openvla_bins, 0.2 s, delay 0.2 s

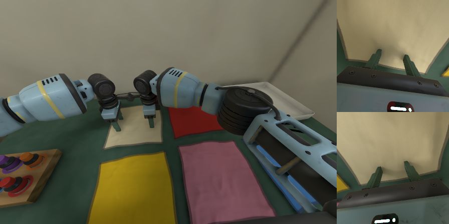R -81 39 561, -1 71 71, -11 -70 70, 61. L -236 55 549, 0 71 71, 13 70 -70, 61. Base. Head -5 45. Camera 440, 0 -71 -71

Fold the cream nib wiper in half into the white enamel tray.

128 129 129 128 128 128 141 128 128 128 128 128 128 141 128 128 128 128 128
